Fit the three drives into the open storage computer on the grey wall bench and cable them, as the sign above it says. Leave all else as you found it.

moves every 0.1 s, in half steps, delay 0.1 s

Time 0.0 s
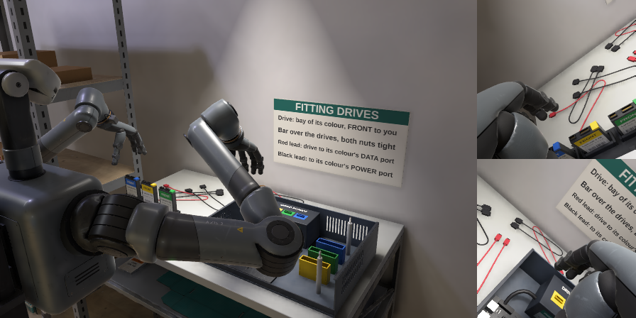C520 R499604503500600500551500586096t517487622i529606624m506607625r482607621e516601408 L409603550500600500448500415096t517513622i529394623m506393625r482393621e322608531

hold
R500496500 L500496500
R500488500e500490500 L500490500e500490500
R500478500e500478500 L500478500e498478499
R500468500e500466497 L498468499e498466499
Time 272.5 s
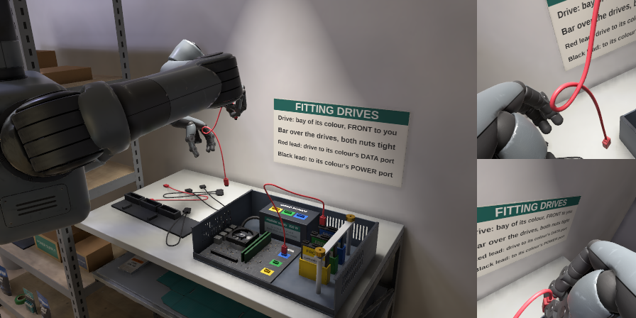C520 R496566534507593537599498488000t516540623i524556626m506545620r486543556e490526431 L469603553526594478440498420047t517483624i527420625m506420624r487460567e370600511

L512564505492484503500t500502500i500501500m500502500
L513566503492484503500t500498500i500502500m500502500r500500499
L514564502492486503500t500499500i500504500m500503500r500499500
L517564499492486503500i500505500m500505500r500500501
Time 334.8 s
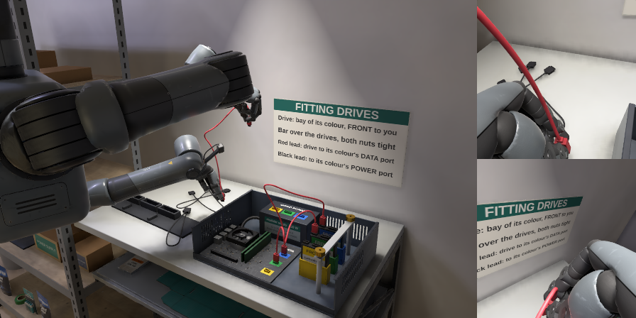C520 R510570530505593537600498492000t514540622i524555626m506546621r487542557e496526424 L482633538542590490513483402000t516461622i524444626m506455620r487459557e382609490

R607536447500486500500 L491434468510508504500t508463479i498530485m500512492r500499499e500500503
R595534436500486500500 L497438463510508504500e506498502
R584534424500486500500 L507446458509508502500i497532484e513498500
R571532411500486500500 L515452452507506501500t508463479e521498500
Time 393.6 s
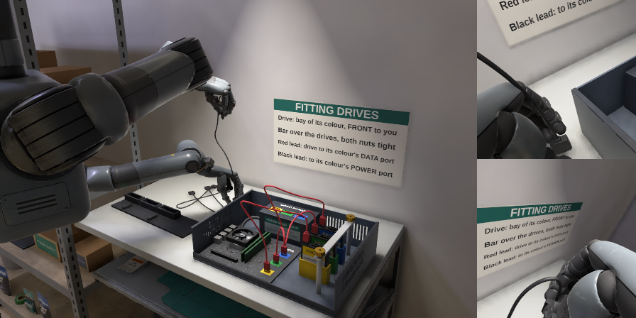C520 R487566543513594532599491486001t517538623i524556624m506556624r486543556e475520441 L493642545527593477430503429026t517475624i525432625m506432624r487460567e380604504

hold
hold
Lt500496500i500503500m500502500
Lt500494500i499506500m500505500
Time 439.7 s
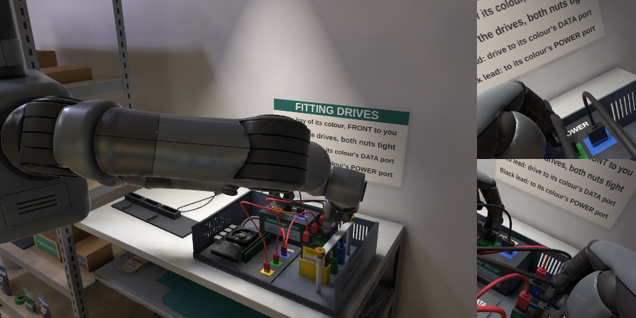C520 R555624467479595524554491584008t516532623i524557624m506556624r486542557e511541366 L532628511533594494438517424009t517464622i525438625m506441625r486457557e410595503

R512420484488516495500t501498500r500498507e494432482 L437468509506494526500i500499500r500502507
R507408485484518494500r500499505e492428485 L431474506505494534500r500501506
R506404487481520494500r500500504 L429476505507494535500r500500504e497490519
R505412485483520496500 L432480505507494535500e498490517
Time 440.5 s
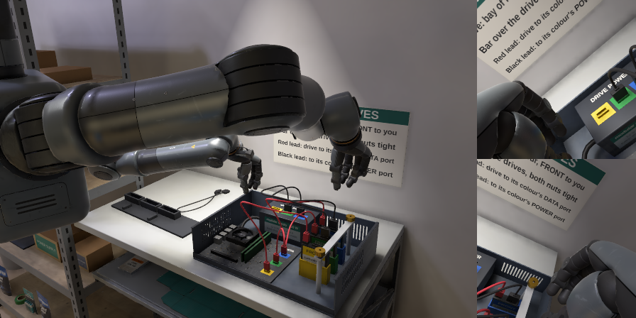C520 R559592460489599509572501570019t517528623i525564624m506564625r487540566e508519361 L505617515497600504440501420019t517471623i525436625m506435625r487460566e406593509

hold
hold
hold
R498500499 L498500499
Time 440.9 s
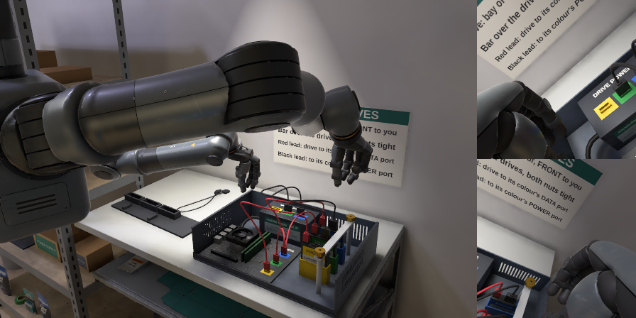C520 R560591460489599508572502569019t517528623i525564624m506564625r487540567e508519361 L505617515495600504441500420019t517471623i525436625m506435625r487460567e406592509

Le504508490
Le504518471
Le506526460
Le505524457
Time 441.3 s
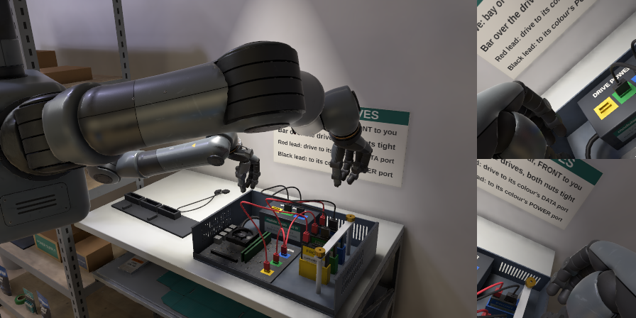C520 R559590460489599508572502569019t517528623i525564624m506564625r487540567e508519361 L504617515495600504441500419019t517471623i525436625m506435625r487460567e406594507

hold
R500498500
hold
hold
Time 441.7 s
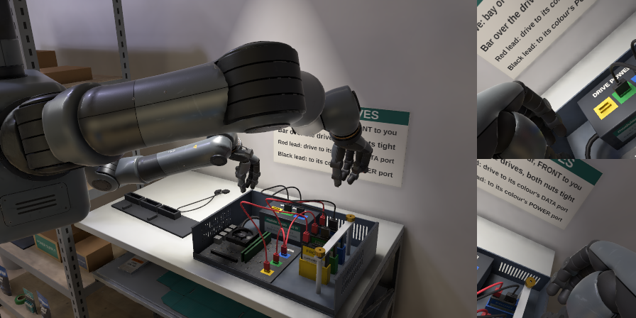C520 R559590460489599508572502569019t517528623i525564624m506564625r487540567e508519361 L504617515495600504441500419019t517471623i525436625m506435625r487460567e406597501

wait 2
Lt500503501i501495501m500503498
L500500500t500515502i502482503m500513487
Lt500530501i503469501m500521469
Lt500536498i503466498m500516462
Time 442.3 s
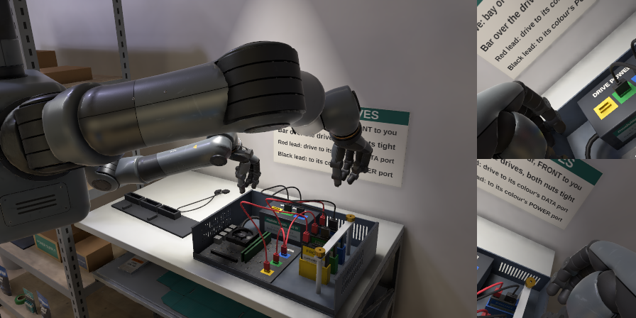C520 R560590460489599508572502569019t517528623i525564624m506564625r487540567e508519361 L504617515495600504441500419029t517479625i526424627m506444617r487460567e406597501

Lt500528496i502476496m500507465
hold
Lm500500491
Lm500500497
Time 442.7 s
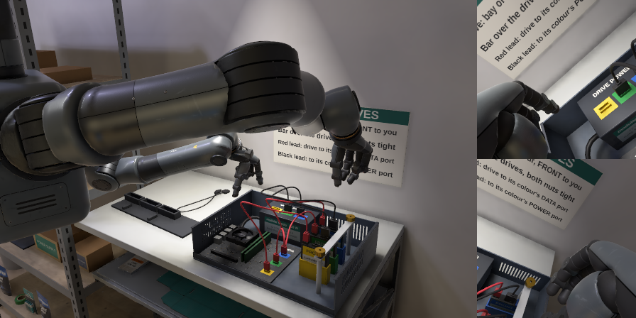C520 R560591460489599508572502569019t517528623i525564624m506564625r487540567e508519361 L504617515495600504441500419068t517511622i529398625m506456577r487460567e406597501

hold
hold
L473492519500508500500t500489502i500503500
L445484539498518499500t500484501i499508500
L425484557497524500500t500482496i499510500
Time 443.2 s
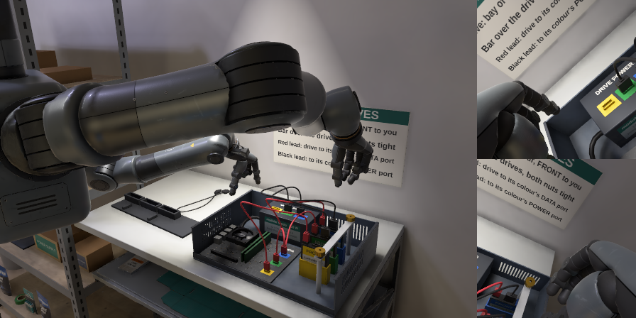C520 R560591460489599508572502569019t517528623i525564624m506564625r487540567e508519361 L501616517495600504437500422063t517508623i528401626m506456575r487460567e404598502

L417490563497528500500t500486490i499508499
L414500566497530497500t500487485i499508493
L417510563497528497500t500489488i499510487
L418522561498528499500t500489494i499511485
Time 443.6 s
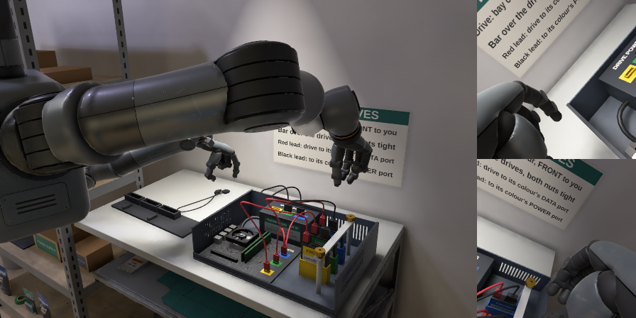C520 R559590460489599508572502569019t517528623i525564624m506564625r487540567e508519361 L483615531497600503423500437036t517487611i527414622m506456575r487460567e385600509

L419530560498528499500t500490498i499510489
L419536560497526500500t500488500i499510496
L421538558497526500500t500490500i499510499
L422538560498526499500i499512500
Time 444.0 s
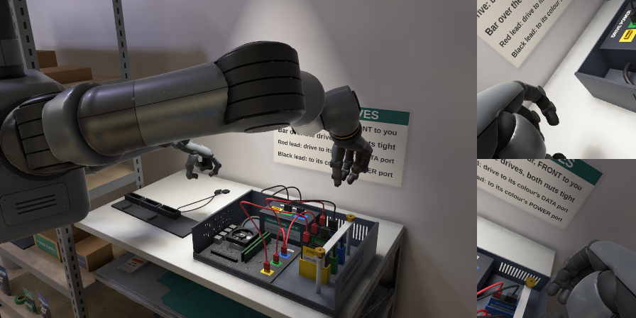C520 R559590460489599508572502569019t517528623i525564624m506564625r487540567e508519361 L466622544498600502411499454016t517474608i526428609m506456575r487460567e364598511

L422538560498526499500i499505500
L423542558498526499500t500498500i499505500
L426550555498526499500t501505499i500504498m500500499
L440566546497520500500t501495496i499514494m500500497r500500498
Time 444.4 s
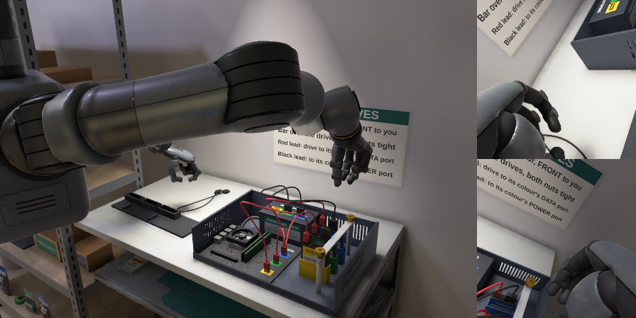C520 R559590460489599508572502569019t517528623i525564624m506564625r487540567e508519361 L450631557500600501404500472006t517469608i525436609m506456575r487460567e348592512

L457578534497514500500t500500499i500502500m500501500r500499500
L476574519498508499500t500498501i500498502m500500501r500500501
L490558505500504500500t500497499i500501500m500500501r500501500
L497532500t500500501i500497501r500501500
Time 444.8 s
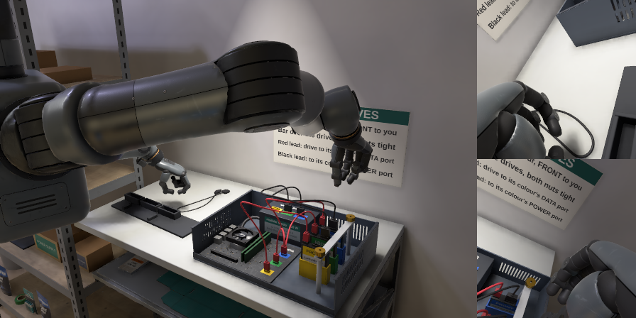C520 R559591460489599508572502569019t517528623i525564624m506564625r487540567e508519361 L442646563500600499402500481004t517468607i525440608m506456575r487459567e344590512

L500510500
hold
hold
L500520500500510500500
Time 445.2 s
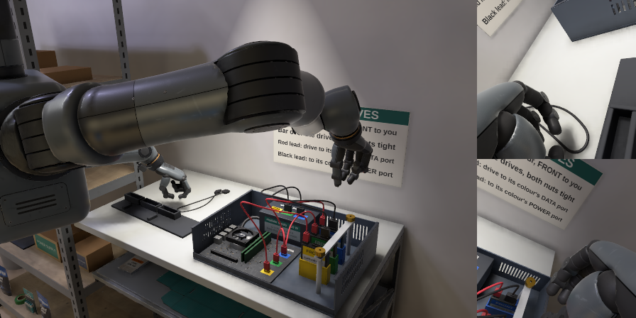C520 R559590460489599508572502569019t517528623i525564624m506564625r487540567e508519361 L442649563500600500402500482004t517468607i525439609m506456575r487460566e345591511

L500540503502520501500
L502542504502518501500
L500534503500510500500
L500528500
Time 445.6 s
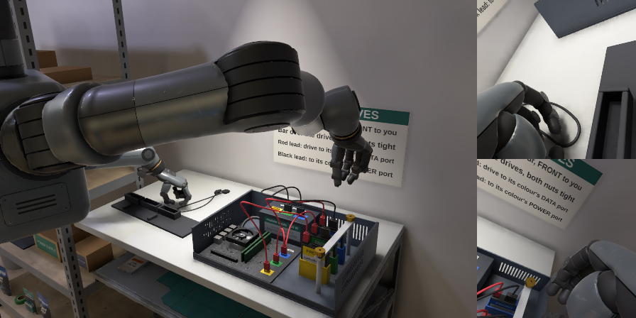C520 R560591460489599508572502569019t517528623i525564624m506564625r487540567e508519361 L442656564499600500400499493004t517468607i525439609m506456575r487460566e347591513

L498522499
hold
L500502500
hold
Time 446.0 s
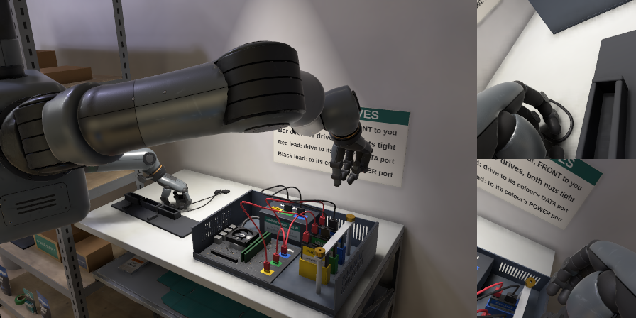C520 R559590460489599508572502569019t517528623i525564624m506564625r487540567e508519361 L442660564499600500400499493004t517468607i525439609m506456575r487460566e349592513

hold
L500504500
L500506500
hold
L500506500
hold
Lt499501501i500500501
Rt500497500i500504500m500504500 Lt500498501i500502501
Lt500495501i500504501
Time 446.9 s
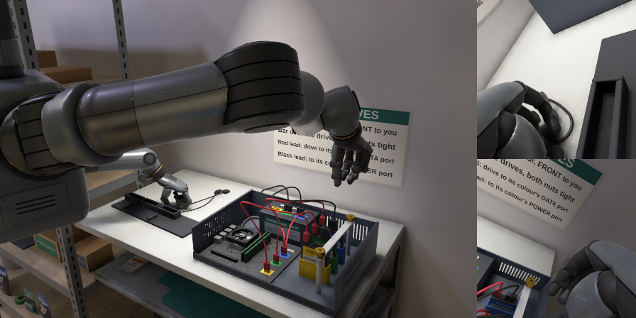C520 R559590460489599508572502569019t517528623i525564624m506564625r487540567e508519361 L442660564500600500400500493004t517468607i525439608m506456575r487460566e349592513

Rm500503500 Li500505500
Li500505500
Lt500497500i500505500
Li500505500
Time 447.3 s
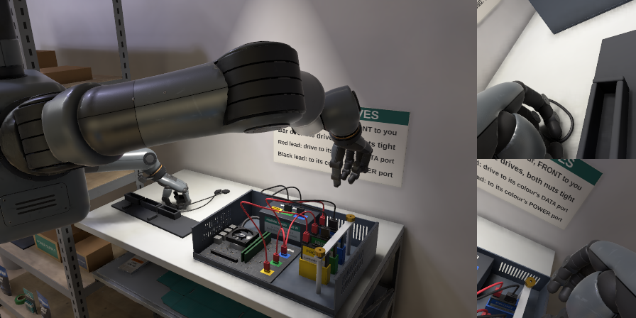C520 R559590460489599508572502569025t517526623i525568624m506568625r487540567e508519361 L442660564500600500400500493000t518464607i525444609m506456575r487460566e349592513

Rt500500501 Lt500498500i500504500
L498506499t500497501i500504500
Li500504499
Lt500501500i500501500
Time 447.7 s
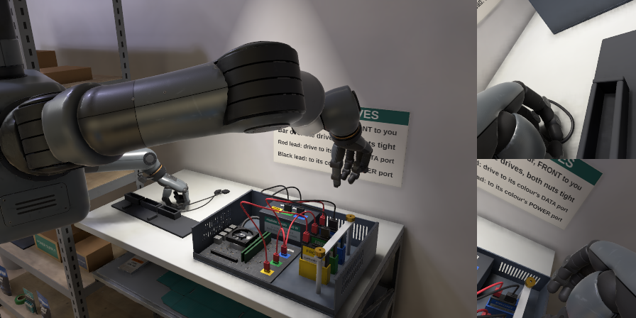C520 R559590460489599508572502569026t517526624i525568624m506568625r487540567e508519361 L442660564500600500400500493000t518462608i524448609m506456575r487460566e349592513

Lt500498498i500503498
Lt500496498i500505497m500500497r500500497
R496498505
R476488519502500501500 Lm500500497r500500497
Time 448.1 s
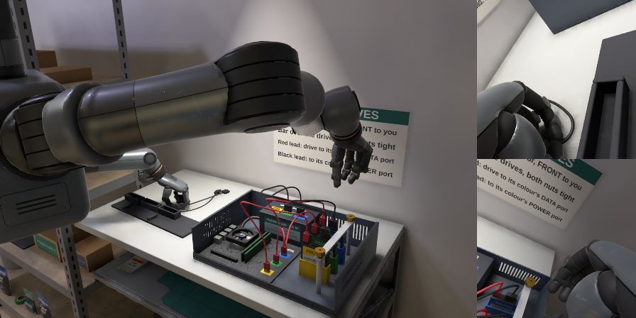C520 R559591460489599508572502569026t517526624i525568624m506568625r487540567e508519361 L442660564500600500400500493000t518463607i524449609m506456573r487460565e349592513

R453476536 Lm500500497r500500497
R436472550502500501500 L497498500m500500497r500500497
R429474560503500503500 L498488499m500500497r500500497
R430480566503500503500e504488535 L503476503500496500500m500500497r500499498
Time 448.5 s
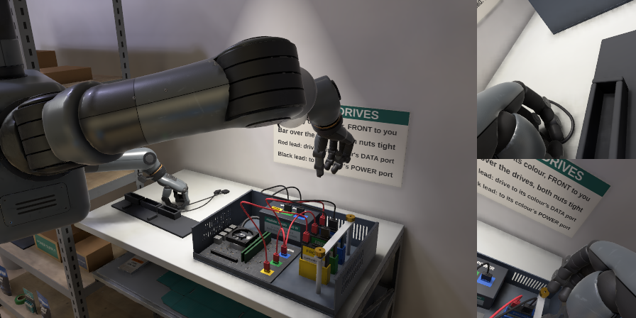C520 R549586468488599510572502569026t517526624i525568624m506568625r487540567e508518362 L442659564499600500400499493000t518462608i524448609m506456569r487460561e349592513

R430488569503500503500 L506464502498490499500m500500497r500499498
R432494573503500503500 L509454505497486497500
R433498574503500503500 L510446506495482496500m500499498r500499499
R436498577504502501500 L516434509497478495500r500499499
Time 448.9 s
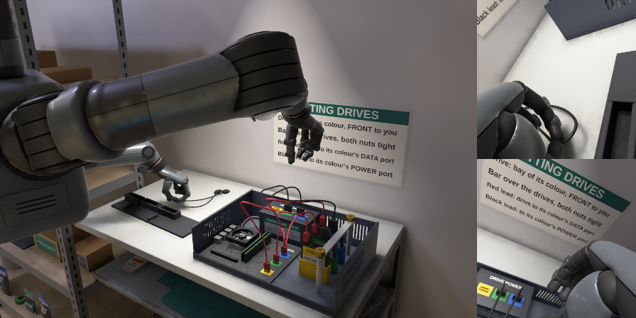C520 R534583484486598512572502569026t517526624i525568624m506568625r487540567e509517371 L443651564501600499401500485000t518462608i524448609m506456566r487459559e347591513

R435500576504502501500e500502564 L521426510497472495500
R436500574503500503500e496498568 L526422512495468493500r500499499
R436502574503500503500 L534418516495466490500
R436506574504500501500 L540418521495466490500
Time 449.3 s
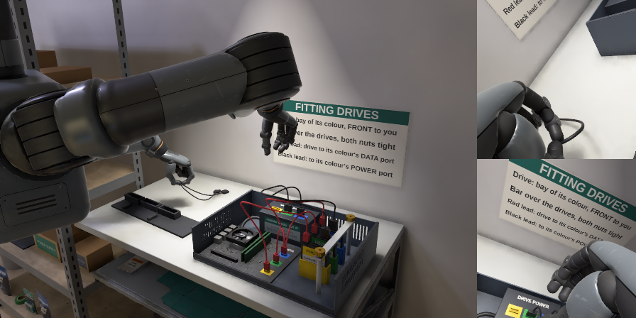C520 R520583501484598514573502569026t517526624i525568624m506568625r487540567e510517385 L448635567506600496407504464000t518462608i524448609m506455565r487458558e347591513

R437514573504500501500 L544420522494464492500
R437524570503500503500e485520569 L550422525495464493500
R438538565503500503500e482524569 L556422524495464493500
R442550561504500501500e481532565 L557424523494464492500
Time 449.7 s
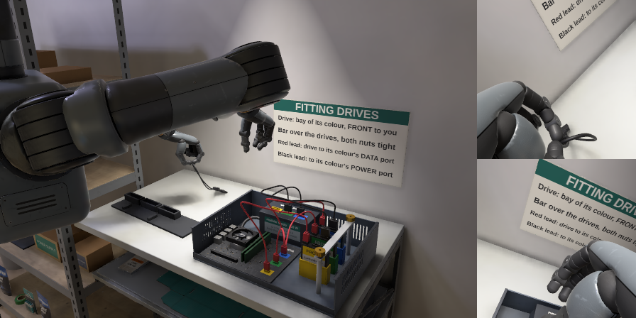C520 R507587516483597516573502569026t517526624i525568624m506568625r487540567e508521400 L459618572513599495420508441000t518462608i524448609m506455565r487458558e356592515

R446558556506500502500e480542560 L555426516494466492500
R447566552e477552557 L546432502497466492500
R448570548504502501500e473554556 L536434489497466492500
R451576542504502501500e471556549 L524440473495466493500
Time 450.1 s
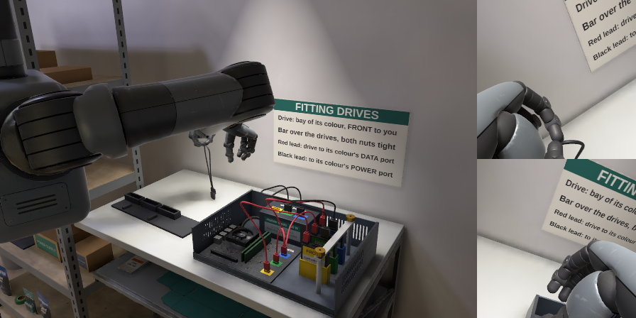C520 R495600529481597518573501568026t517526624i525568624m506568625r487540567e503530414 L470602574520598495438509422000t518462608i524448609m506455565r487458558e369592519

R453576539504500501500e469556542 L513444458495466493500
R458582533503500503500e467562538 L503452444495466493500
R461584530503500503500e463560537 L494456437495470493500
R464586527504500501500e460562534 L487466436495474493500
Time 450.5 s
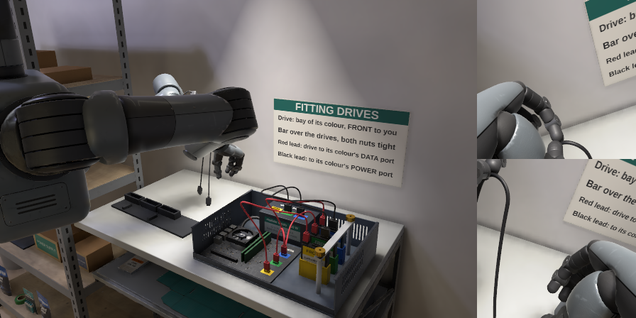C520 R485617537480596520573501568026t517526624i525568624m506568625r487540567e496542424 L472590564527596497460509409000t518462608i524449609m506455565r487458558e376593518

R466582524e458560527 L483474440497478495500
R472568521e462552523 L483480449497482497500e511516481
R480550514503502500500e468540515 L487486460497488497500
R489528506e483522507 L492490472498492499500
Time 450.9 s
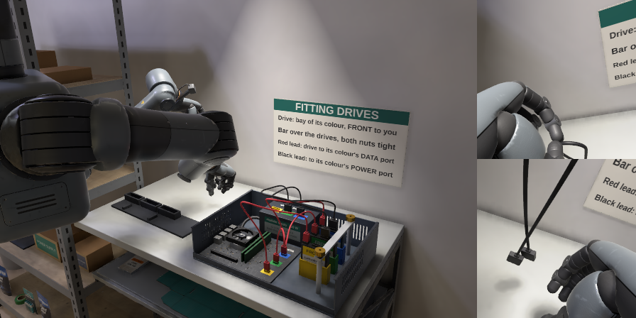C520 R478633542480595522573500568026t517526624i525568624m506568625r487540567e487554431 L469585553531595500476508403000t518462608i524449609m506455565r487458558e378597514

R496510502502500501500 L496496483499494502500
L498498490
hold
L500500500
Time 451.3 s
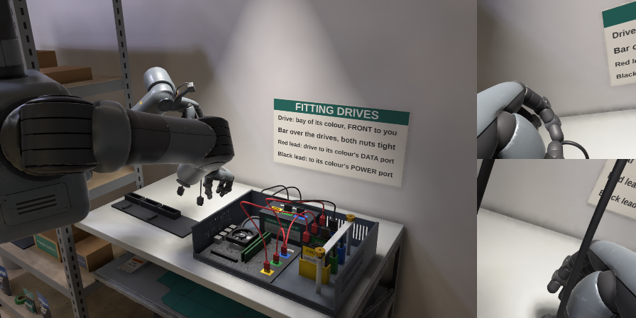C520 R477636543479595523574500568026t517526624i525568624m506568625r487540567e485557432 L468584549531595500479507402000t518462608i524449609m506455565r487458558e379598513

hold
hold
hold
hold
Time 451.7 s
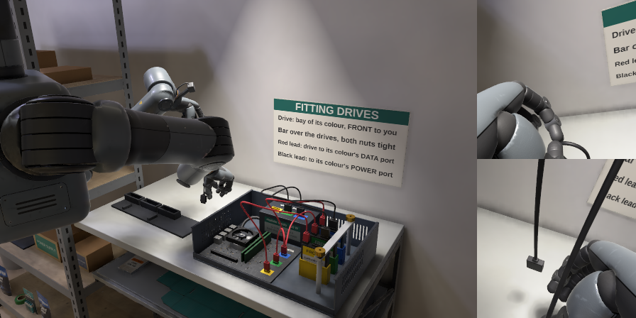C520 R477636543479595523574500568026t517526624i525568624m506568625r487540567e485557432 L468584549531595500479507402000t518462608i524449609m506455565r487458558e379598513

hold
hold
hold
hold
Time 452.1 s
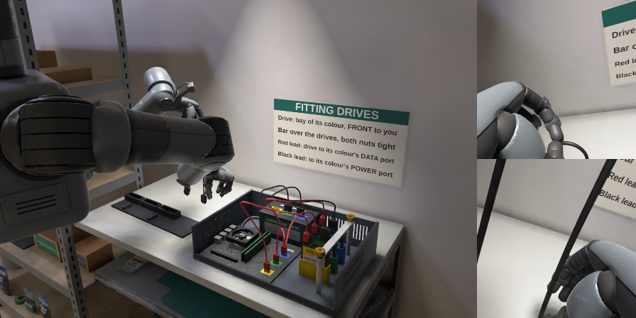C520 R477636543479595523574500568026t517526624i525568624m506568625r487540567e485557432 L468584550531595500479507402000t518462608i524449609m506455565r487458558e379598513

hold
hold
hold
hold
